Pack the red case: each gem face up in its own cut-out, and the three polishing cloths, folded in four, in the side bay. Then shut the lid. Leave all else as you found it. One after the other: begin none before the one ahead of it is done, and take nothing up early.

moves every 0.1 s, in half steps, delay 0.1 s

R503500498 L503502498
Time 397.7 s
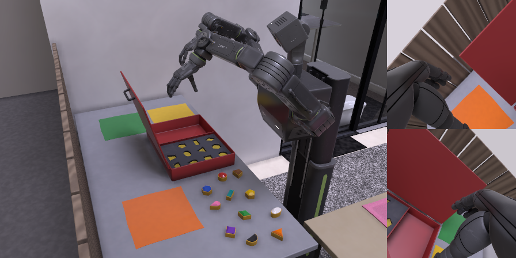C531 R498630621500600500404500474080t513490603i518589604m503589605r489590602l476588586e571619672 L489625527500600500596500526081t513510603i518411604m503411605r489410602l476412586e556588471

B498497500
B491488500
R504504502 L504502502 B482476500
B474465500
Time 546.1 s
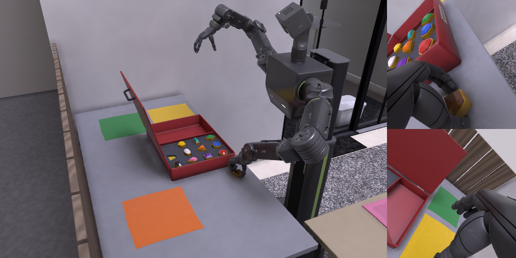C531 R516629667500600500404500474080t513490603i518589604m503589605r489590602l476588586e588620718 L548734546500600500557500418044t512489605i520433605m505432605r492466555l482467550e593652472

Lt500496500i500505500m500505500
Lt500496500i500505500m500505500
Lt500496500i500504500m500505500
Lt500496500i500504500m500505500
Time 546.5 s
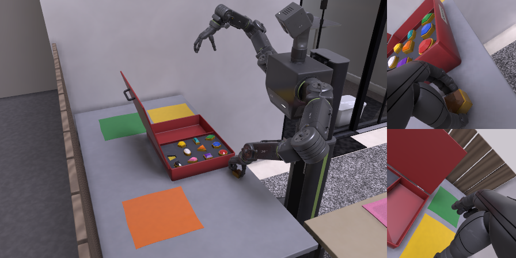C531 R516629667500600500404500474080t513490603i518589604m503589605r489590602l476588586e588620718 L548734546500600500557500418033t513484605i520439605m505438605r492466555l482467550e593652472

Lt500495500i500504500m500505500
Lt500501500i500504500m500500499
Li500504500m500499499
Li500504500
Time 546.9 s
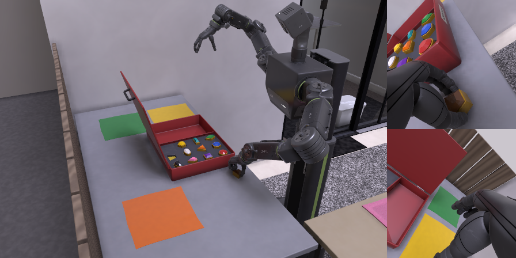C531 R516629667500600500404500474080t513490603i518589604m503589605r489590602l476588586e588620718 L548734546500600500557500418031t513485605i520443605m506439605r492466555l482467550e593652472

Li500502500
Lt500493499m500502500
Lt501490498i500501499m500503499r500500498l501500498
Li500502499
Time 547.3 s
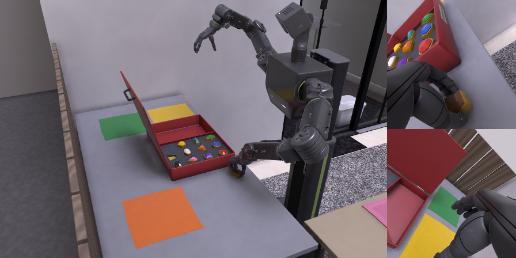C531 R516629667500600500404500474080t513490603i518589604m503589605r489590602l476588586e588620718 L548734546500600500557500418029t512483604i520444605m506439605r492466555l482467550e593652472

L500500500t501491499i499504499m500504500r500500497l501500498
L498480501t501491499i499506499m499505499l501500498
L496456501r500500498
L484428505t501489498i499507498m500506498r500500498l500500498
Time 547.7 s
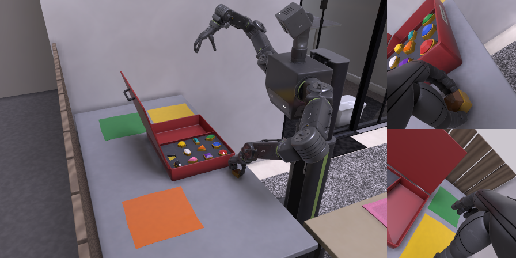C531 R516629667500600500404500474080t513490603i518589604m503589605r489590602l476588586e588620718 L547732546500600500557500418028t513482605i520444605m505440605r492466552l483467547e593650472

L469408508t500488497r500500498l500500498
L449400515500504500500r500500498l500500498e476442508
L433404520499506498500t501487497i500507498m500506498r500500498
L415416526502510499500t501486497l500499499
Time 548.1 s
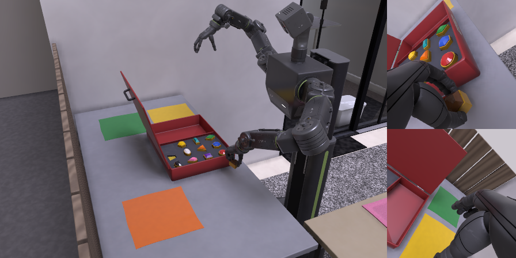C531 R516629667500600500404500474080t513490603i518589604m503589605r489590602l476588586e588619718 L541717547500600500556500417027t512482604i520445605m506440605r492467549l483467545e591642473

L401428531502510499500r499499499l500499499
L391442533500512500500m499507498
L383456534500512500500t501484496i499508498r500499499l500499499
L380468536501512502500r500499499
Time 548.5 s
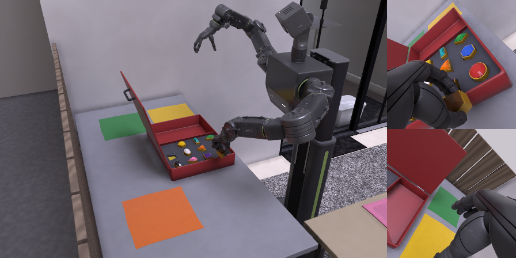C531 R516629667500600500404500474080t513490603i518589604m503589605r489590602l476588586e588619718 L525707552501600499551499414027t512482604i520445605m505440605r492466548l482466544e580636479

L377480536501514502500t502484497
L376490537501514502500r500499499l500499499
L376500537501514502500e418536578
L376510537501512502500e419538589
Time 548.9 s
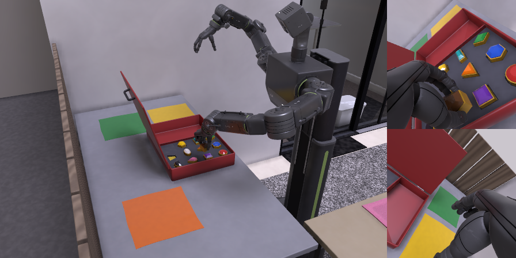C531 R515629667500600500404500474080t513490603i518589604m503589605r489590602l476588586e588619718 L508704557501600500545499411027t513482605i520445605m505440605r492465547l482465543e570638486

L376520537501512502500
L377530536500510503500
L381540533500508503500
L389554532500506503500
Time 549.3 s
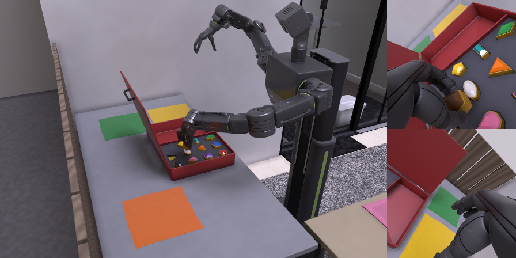C531 R515630667500600500404500474080t513490603i518589604m503589605r489590602l476588586e588619718 L487707563501600500539500408026t513482605i520445605m505440605r492465547l482465542e556648505

L400566529500504503500
L425572523
L451572514
L476554505
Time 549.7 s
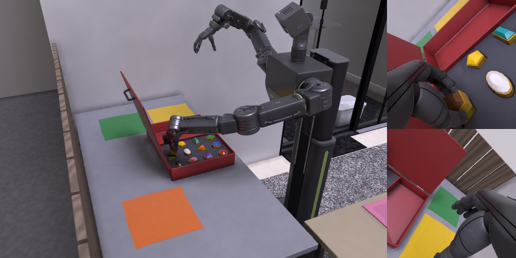C531 R515630667500600500404500474080t513490603i518589604m503589605r489590602l476588586e588619718 L473717567501600501537500407026t513482605i520445605m505440605r492465547l482465542e549657528

L491534502
hold
L500508497
hold
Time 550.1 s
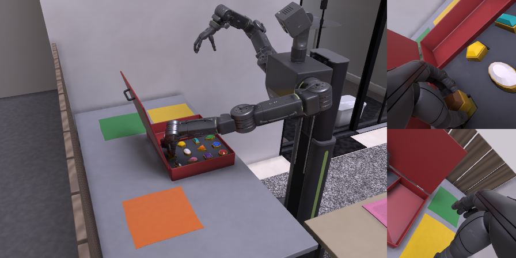C531 R515630667500600500404500474080t513490603i518589604m503589605r489590602l476588586e588619718 L472721568500600500537500407026t513482605i520445605m505440605r492465547l482465542e548660535

hold
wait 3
L503500498
hold
hold
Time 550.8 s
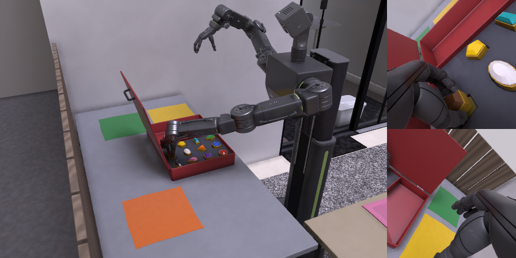C531 R515630667500600500404500474080t513490603i518589604m503589605r489590602l476588586e588619718 L471721568500600500537500407026t513482605i520445605m505440605r492465547l482465542e548660534

L503500498
Lt500485496i498508498r500499500
hold
hold
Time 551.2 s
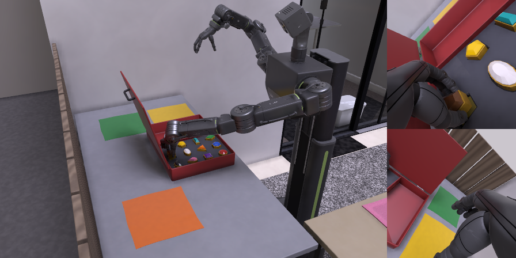C531 R515630667500600500404500474080t513490603i518589604m503589605r489590602l476588586e588619718 L472721567500600500537500407026t513482605i520445605m505440605r492464547l482465542e548660534

hold
L504502499500498500500
L504504499
L506508498500496500500
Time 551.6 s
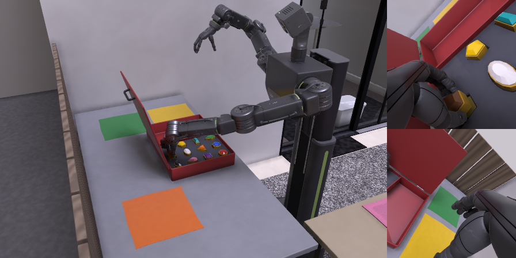C531 R515630667500600500404500474080t513490603i518589604m503589605r489590602l476588586e588619718 L472721567500600500537500407026t512482604i519445605m505440605r492464547l482465542e548660534

L504508499
L504510499
L503508500
L502508499
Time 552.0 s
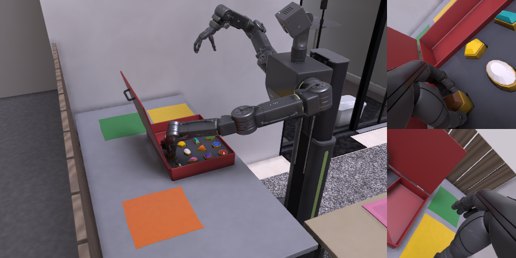C531 R515630667500600500404500474080t513490603i518589604m503589605r489590602l476588586e588619718 L472722567500600500539500408026t512482604i519445605m505440605r492464547l482465542e549660532

L502508499
hold
hold
hold
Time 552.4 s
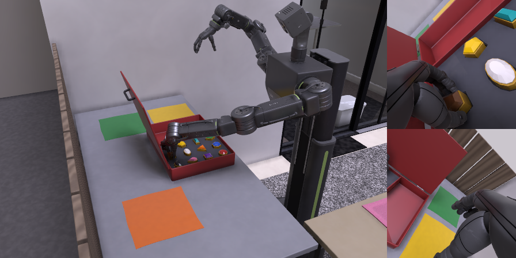C531 R515630667500600500404500474080t513490603i518589604m503589605r489590602l476588586e588619718 L472723567500600500539500408026t512482604i519445605m505440605r492464547l482465542e549661533

hold
Lt501492499i500504499m500504499
L503498500t500501500i500501500m500501500
Li500499500m500499500
Lt500501500i500498500m500498500
Lt500501500i500497500m500497500
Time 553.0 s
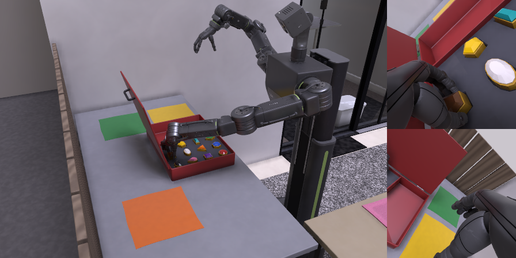C531 R515630667500600500404500474080t513490603i518589604m503589605r489590602l476588586e588619718 L472723567500600500539500408030t512484605i520444605m505439605r492464547l482465542e549661533

Lt500502500i500497500m500497500
Lt500505500i500490500m500494500r500501503l500501503
Lm500496500
Lr500502505l501502505
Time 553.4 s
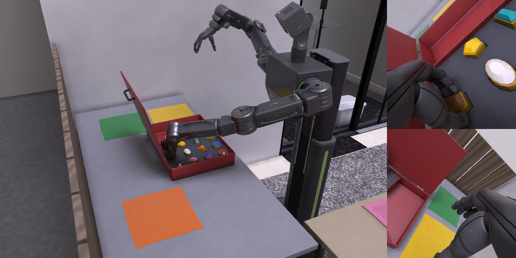C531 R515630667500600500404500474080t513490603i518589604m503589605r489590602l476588586e588619718 L472723568500600500539500408036t512486605i520439605m505435605r492464548l482465543e549661533

Lr500501503l500500503
R503502498 L503498498r500500503l500500502
R502512489e506486495 L505480496r500500503l500500501
R499522478e513472491 L507456492r500500502l500500501
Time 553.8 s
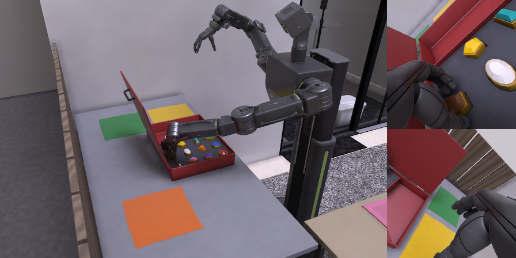C531 R515630667500600500404500474080t513490603i518589604m503589605r489590602l476588586e588619718 L472723567500600500539500408043t512489605i520433605m505433605r492466553l482466548e549661532

R495534466e515460487 L520430483l500500501e505450419
R494542458t500502501i500498501m500497500r500497500l500498501e511456484 L534414472r500500501e515436395
R492550452t500504501i500495501m500495500r500495500l500497502e497462485 L550416463502492499500l501501501e527428378
R490556446t500504501m500495500r500495500 L560426456502484499500
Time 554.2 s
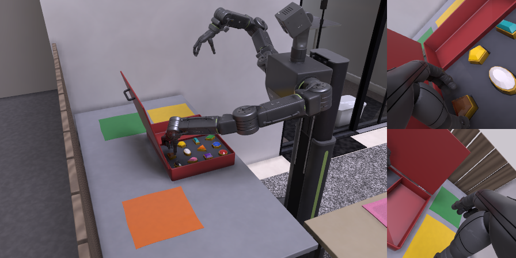C531 R514635662500600500404500474080t513491604i518588605m503588605r490588602l476586587e590613716 L475713565500600499539499408044t512489605i520433605m505433605r492466555l482466549e550652518

R490560443t500506500i500495500m500495500r500495500 L561442458502472499500
R489564441t500506501i500498500m500499500r500496500l500496502 L556456461502462499500t501503500i500497500m500497500
R488566439t500519501i500491501m500496500 L549468466502456499500t501508500i500492500m500491500
R488566439t500504500i500497500m500498500 L545476470502454499500t500513500i500487500m500487500
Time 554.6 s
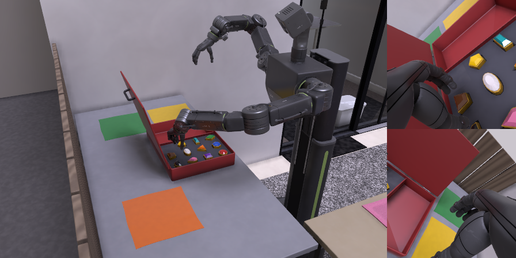C531 R512644654501600500404501474071t513499605i518582605m503583605r490582602l476583589e585610714 L483704559500600499552500415047t513491605i520431605m505431605r492466555l482467550e557642502

R488566439t500512500i500493501m500495500 L541482472502454499500
R488564439t500491499i500504499m500499500 L538484474502454499500e529430469
R489564438m500501500 L537486476502452499500
R488564439 L537488476502452499500
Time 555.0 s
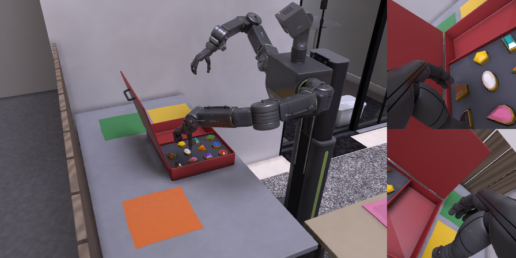C531 R510653645501600501404501474062t513504605i518578606m503579605r490581602l476581589e577606710 L489701555500600500571500430070t512502605i520419605m505419605r492466555l482467550e562632496

R488566439 L537490476502452499500e523438488
R487566438 L537490476502452499500e524460482
R487566438 L534492475500452500500
R488566437 L534492475500452500500
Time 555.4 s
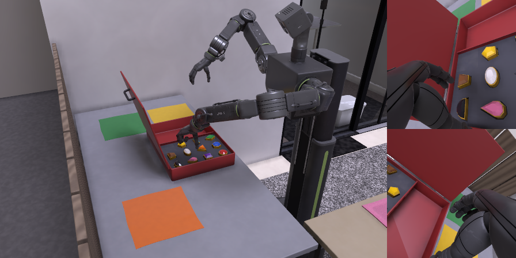C531 R507663636501600501403501474070t513498605i518581605m503581605r490581602l476581589e567600703 L494699551500600500587500450071t512503605i520419605m505419605r492466555l482467550e566625494

R488566437 L534492475500452500500
R488564439 L535492477500452500500
R488564439 L535494477500452500500
R488564439 L534494475500452500500
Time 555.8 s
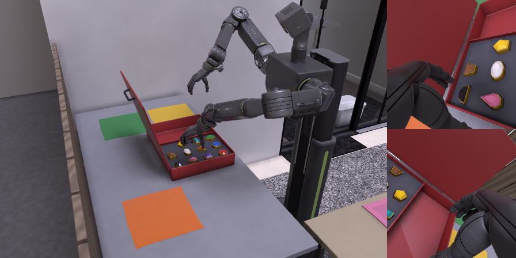C531 R505673626501600501404501474070t513498605i518581605m503581605r490581602l476581589e555597693 L499698547500600500596500473071t512503605i520419605m505419605r492466555l482467550e569623490

R488564439 L535494474500452500500e518494484
R486562441e424534447 L539494472500452500500e516492488
R487560445e428542453 L543496471500452500500e516492488
R488554449e436550463 L545496470500454500500
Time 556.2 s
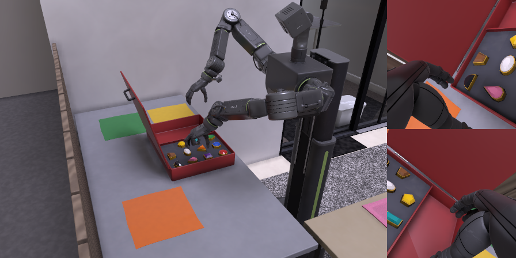C531 R503683617501600501404501473070t513498605i518581605m503581605r490581602l476581589e543600684 L504697543500600501600500498071t512503605i520419605m505419605r492466555l482467550e572623488

R490548456e445550469 L548498467500456500500
R492540462e455542473 L548500467499460498500
R494528475 L538500474499470498500
hold
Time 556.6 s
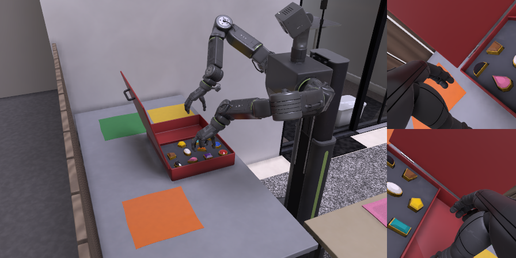C531 R501689611501600500404501474070t513498605i518581605m503581605r490581602l476581589e537605680 L510696539500600501598500519071t512503605i520419605m505419605r492466555l482467550e574622486

R499508496
hold
hold
hold
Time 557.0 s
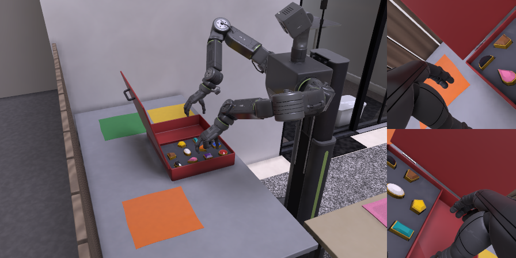C531 R501691609500600500404500474070t513498605i518581605m503581605r490581602l476581589e535607679 L513696537500600500597500526071t512503605i520419605m505419605r492466555l482467550e575622485

L502502499
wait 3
R504502502
hold
hold
R503500500
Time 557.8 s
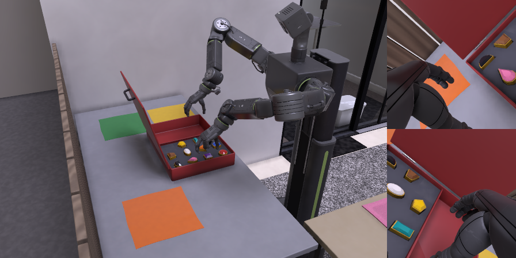C531 R501691609500600500404500474070t513498605i518581605m503581605r490581602l476581589e535607679 L513696537500600500597500526071t512503605i520419605m505419605r492466555l482467550e575622485

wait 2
B502503501
B507511504
B513524508
B520537512
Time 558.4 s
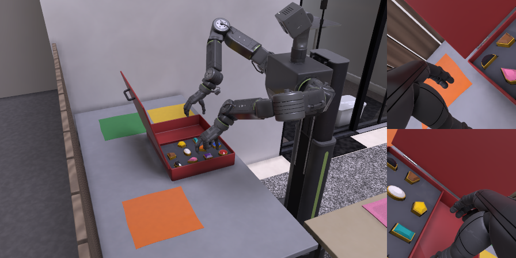C531 R500691604500600499404500473070t513498605i518581605m503581605r490581602l476581589e533607673 L512696532500600500596500527071t512503605i520419605m505419605r492466555l482467550e575622480

B526547516
B529553519
B531556520
B530555519
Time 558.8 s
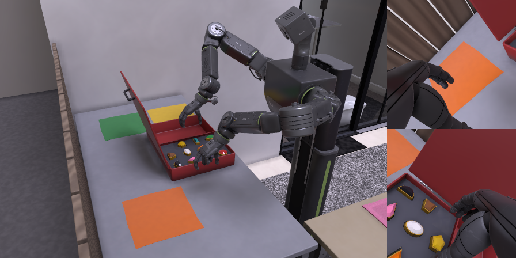C531 R494691574500600500405500468070t513498605i518581605m503581605r490581602l476581589e524607645 L510696502500600500595500532071t512503605i520419605m505419605r492466555l482467550e576622455

B528551517
B524544515
B520535512
B513522508
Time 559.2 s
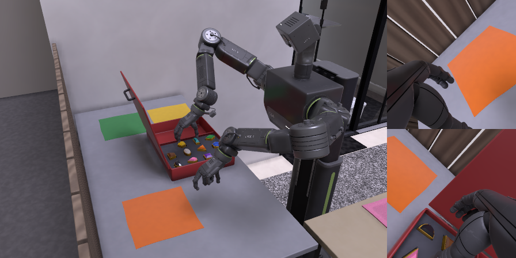C531 R491691549500600500407500464070t513498605i518581605m503581605r490581602l476581589e519607625 L510696478500600501593499536071t512503605i520419605m505419605r492466555l482467550e577622436

B505509503
hold
hold
hold
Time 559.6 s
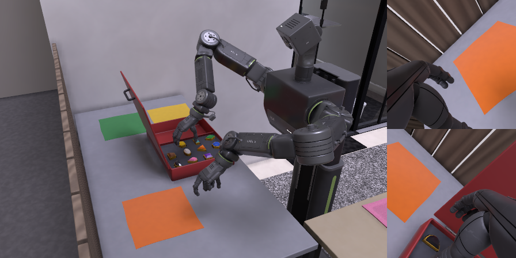C531 R491691545500600500407500463070t513498605i518581605m503581605r490581602l476581589e517607617 L510696474500600500593500536071t512503605i520419605m505419605r492466555l482467550e578622429

hold
hold
hold
hold
